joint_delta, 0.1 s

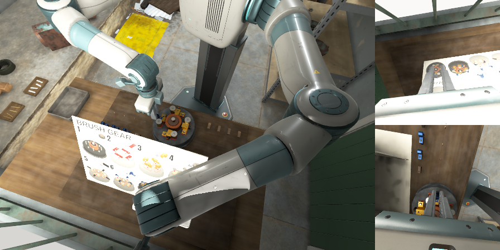R joints 90 12 -94 106 -92 86 -15, 512 37 108, 0 0 -100, -95 -32 0, 11. L joints 100 33 -105 67 -79 84 -129, 750 300 165, 0 0 -100, 32 -95 0, 20. Torso joints 725. Base. Camera 729 333 746, -37 -23 -90, -58 81 3

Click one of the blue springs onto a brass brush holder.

R493498495499491495502489 L500500500499500500499500
